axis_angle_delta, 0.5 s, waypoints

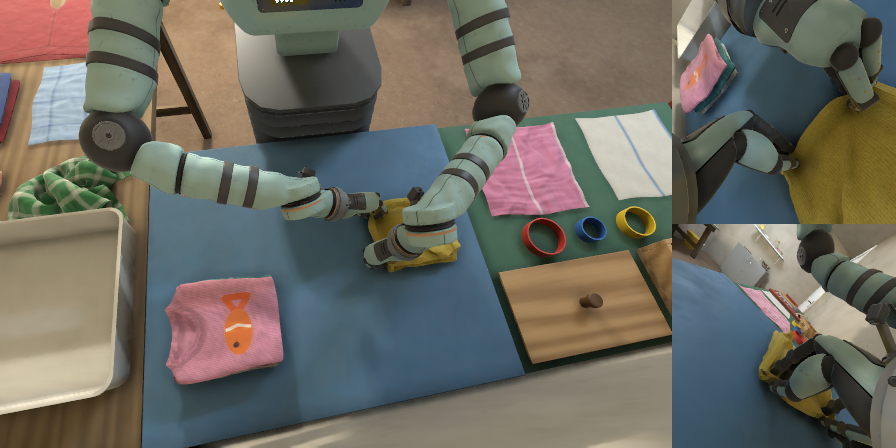R 400 89 18, -1 35 -94, 5 94 35, 4, tips 12 28 105, 21 43 106, 4 46 106. L 505 93 16, -1 34 -94, -7 94 34, 1, tips 12 -29 106, 17 -43 106, 3 -41 105. Base. Camera 681 -76 681, -37 11 -92, 16 98 6

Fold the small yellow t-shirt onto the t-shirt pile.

right position: 0.0 0.2 1.0; rotation: -0.93 0.32 0.16 0.5; gripper: 0.0; thumb: 0.3 2.2 -0.9; index: -0.5 -1.3 -0.7; middle: 0.0 -0.9 -0.4
left position: 0.1 0.3 1.3; rotation: -1.00 0.06 -0.03 0.6; gripper: 0.0; thumb: 0.4 -2.7 -1.1; index: -0.1 1.6 -0.7; middle: 0.1 0.7 -0.4
base: 0.0 0.0 0.0
